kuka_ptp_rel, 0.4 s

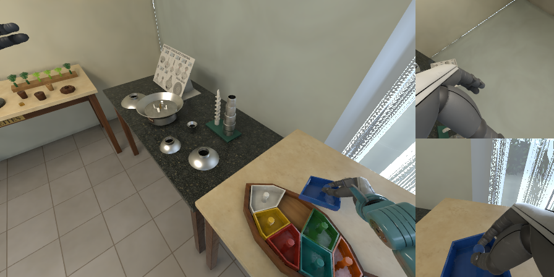R joints 5 36 -13 121 7 -67 90, 493 -283 121, 45 42 -79, 68 -73 0, 5, tips 15 32 124, 16 59 125, 7 44 63. L joints -1 43 62 131 94 -61 88, 365 400 529, 54 -83 17, -84 -53 9, 96, tips 15 12 123, 21 -106 124, 4 -106 125. Torso joints 388. Base. Camera 124 17 609, 71 15 -69, 20 -98 0

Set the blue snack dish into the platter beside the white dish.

R: PTP_REL {A1 0.90, A2 9.55, A3 -2.75, A4 -2.46, A5 16.38, A6 12.56, A7 -10.84}
R: GRIP(0.0)
L: PTP_REL {A1 -0.02, A2 -0.05, A3 0.00, A4 0.00, A5 0.01, A6 0.00, A7 -0.05}
